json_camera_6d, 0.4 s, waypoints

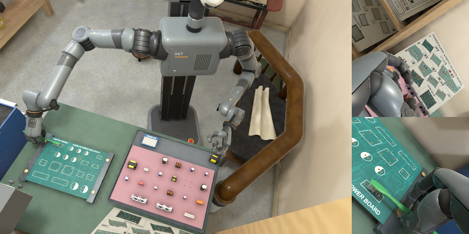R -653 101 1153, -17 49 85, -12 85 -51, 7, tips 17 34 123, 25 59 125, 6 57 124, -13 54 120. L 155 133 1077, -93 27 -25, -33 -91 24, 12, tips 17 -27 107, 26 -66 109, 6 -44 75, -13 -40 67. Base. Camera 1164, 8 -49 -87
{"right": {"position": [-0.653, 0.101, 1.153], "rotation": [0.978, 0.191, 0.089, -0.119, 0.850, -0.513], "gripper": 0.007, "thumb": [0.017, 0.034, 0.123], "index": [0.025, 0.059, 0.125], "middle": [0.006, 0.057, 0.124], "ring": [-0.013, 0.054, 0.120]}, "left": {"position": [0.155, 0.133, 1.077], "rotation": [0.163, -0.307, -0.938, -0.328, -0.913, 0.242], "gripper": 0.012, "thumb": [0.017, -0.027, 0.107], "index": [0.026, -0.066, 0.109], "middle": [0.006, -0.044, 0.075], "ring": [-0.013, -0.040, 0.067]}, "base": [0.000, 0.000, 0.000]}

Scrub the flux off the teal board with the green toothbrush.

{"right": {"position": [-0.673, 0.092, 1.163], "rotation": [0.962, 0.224, 0.156, -0.120, 0.860, -0.495], "gripper": 0.000, "thumb": [0.020, 0.062, 0.111], "index": [0.024, 0.041, 0.118], "middle": [0.006, 0.049, 0.120], "ring": [-0.013, 0.049, 0.119]}, "left": {"position": [0.155, 0.134, 1.077], "rotation": [0.162, -0.306, -0.938, -0.329, -0.913, 0.241], "gripper": 0.012, "thumb": [0.018, -0.027, 0.107], "index": [0.026, -0.066, 0.109], "middle": [0.006, -0.044, 0.073], "ring": [-0.013, -0.040, 0.065]}, "base": [0.000, 0.000, -0.001]}
